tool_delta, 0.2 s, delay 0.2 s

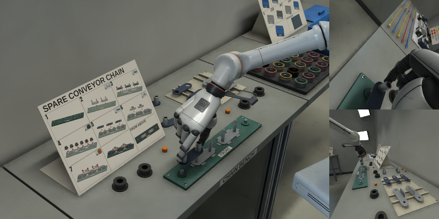R 113 874 1136, -16 98 11, -63 -1 -78, 62, tips 21 11 177, 21 124 178, 9 64 89, -15 61 79, -31 60 72. Base. Camera 968, 2 54 84, 100 -3 0

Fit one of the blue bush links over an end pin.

R502500508500500500485t501519499i501480499m500499501r500501500l501500500
